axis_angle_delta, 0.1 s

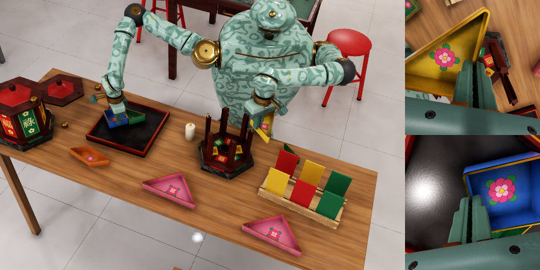R 217 -599 57, 0 1 -100, -93 -36 0, 3. L 459 -78 273, -1 0 -100, 45 -89 -1, 3. Base. Camera 1487 -399 1335, -68 8 -73, 7 100 5

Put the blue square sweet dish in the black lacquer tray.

right position: 0.0 0.1 -0.9; rotation: -0.95 0.13 -0.29 0.1; gripper: 0.0
left position: 0.0 0.0 0.0; rotation: 0.82 0.57 -0.02 0.1; gripper: 0.0
base: 0.0 0.0 0.0
